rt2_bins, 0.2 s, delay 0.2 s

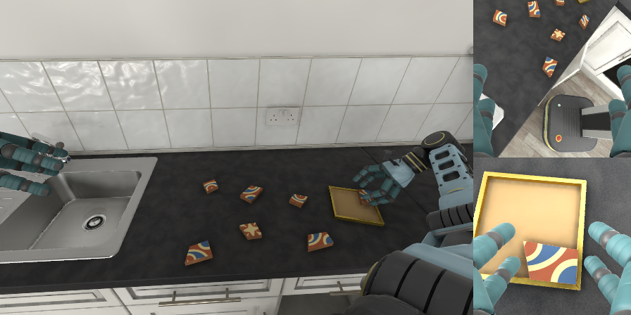R 269 -681 44, 43 46 -77, 73 -68 0, 65, tips 19 -41 131, 19 40 131, -19 40 131, -19 -40 131. L 518 22 310, -21 -75 -63, -94 -3 34, 112, tips 19 66 131, 19 -66 131, -19 -66 131, -19 66 131. Base. Camera 123 -55 520, 65 -49 -58, -60 -80 0

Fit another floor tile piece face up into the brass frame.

0 140 141 137 129 127 104 106 128 128 128 128 128 128 128 128 128 128 128 128 128 128 128 128 128 128 0 128 128 128 128 128 128 128 128 128 128 128 128 128 128 128
